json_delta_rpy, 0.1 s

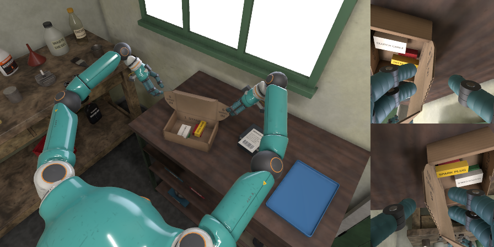R 683 -135 1017, 5 59 -81, -99 15 5, 35, tips 0 -27 145, 12 25 147, -12 25 146. L 660 215 1019, 18 -55 -81, 95 31 -1, 34, tips 0 26 146, 12 -25 147, -12 -25 146. Base. Camera -35 -290 1735, 58 32 -75, 44 -90 -4

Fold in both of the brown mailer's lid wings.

{"left": {"position": {"x": 0.4, "y": -0.1, "z": 0.1}, "rotation": {"roll": 0.3, "pitch": -0.2, "yaw": -0.1}}}
